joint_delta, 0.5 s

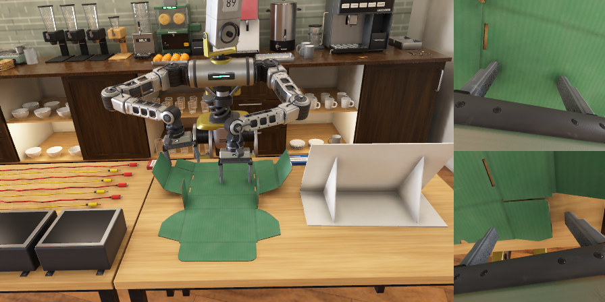R joints 77 55 -92 122 -101 76 -111, 357 -166 30, 1 14 -99, -1 -99 -14, 110. L joints 73 20 -85 87 65 -84 65, 492 48 16, 18 -1 -98, -3 -100 0, 96. Torso joints 364. Base. Camera 1588 48 702, -89 -2 -46, 0 100 -4

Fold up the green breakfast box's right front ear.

R499473502495497506536500 L489497494487494512494501 T499 B500500500
